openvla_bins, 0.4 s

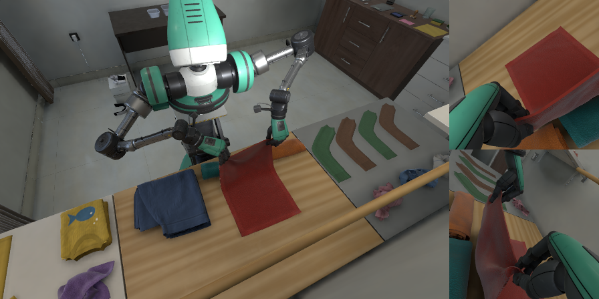R -8 32 889, 26 61 74, 95 -4 -31, 1, tips 18 38 124, 23 56 127, 5 52 126, -12 47 121, -28 49 110. L 200 -34 962, -20 41 89, -34 -88 33, 0, tips 14 -40 125, 21 -51 126, 3 -48 126, -12 -47 122, -28 -49 109. Base. Camera 1738, 1 -61 -80

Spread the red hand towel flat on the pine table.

128 139 141 128 128 122 0 128 128 128 128 128 128 128 128 128 128 128 128 128 128 128 130 138 141 134 127 129 0 128 128 128 128 128 128 128 128 128 128 128 128 128 128 128 128 128 128
